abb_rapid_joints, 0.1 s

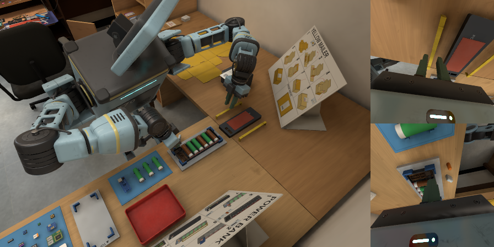R joints 148 27 -108 119 -73 54 1, 416 -6 63, 3 35 -93, -100 8 0, 0. L joints 143 79 -104 125 -72 84 -49, 395 323 53, -3 -25 -97, 100 -9 -1, 22. Torso joints 325. Base. Camera 852 -282 802, -51 39 -77, 64 77 -4
T_ROB_R: MoveAbsJ [147.6,26.7,-107.6,118.8,-73.1,53.8,1.3], vmax, fine, tool0;
T_ROB_R: g_MoveTo 0.0;
T_ROB_L: MoveAbsJ [143.3,79.1,-103.6,125.1,-71.7,84.3,-49.3], vmax, fine, tool0;
T_ROB_L: g_MoveTo 22.0;
Set_torso [324.7];
Set_base [0.0,0.0,0.0];

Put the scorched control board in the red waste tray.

T_ROB_R: MoveAbsJ [142.3,30.1,-106.0,113.6,-73.1,50.8,-7.1], vmax, fine, tool0;
T_ROB_L: MoveAbsJ [143.4,79.2,-103.6,125.1,-71.7,84.4,-49.3], vmax, fine, tool0;
